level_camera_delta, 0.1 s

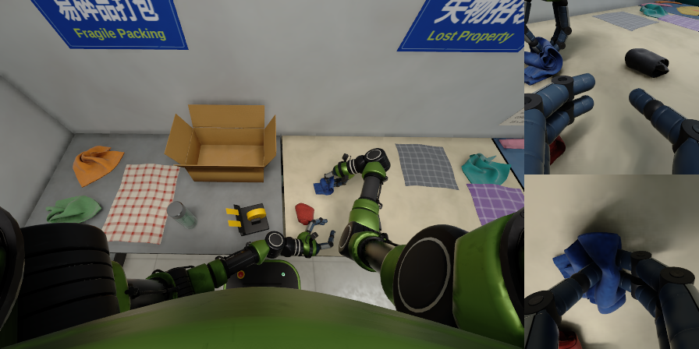R 325 870 419, -14 99 2, 98 14 -16, 7, tips 0 -16 146, 12 8 148, -12 8 148. L 255 822 196, 78 24 58, 59 0 -80, 32, tips 0 25 146, 12 -24 147, -12 -24 147. Base. Head 0 62. Camera 1712, 0 88 47, 100 0 0

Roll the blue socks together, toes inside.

R516498498500499499493t500510497i500493497m500492496 L500500500500500500501t500501500i500500500m500500500 B500500500 E501500
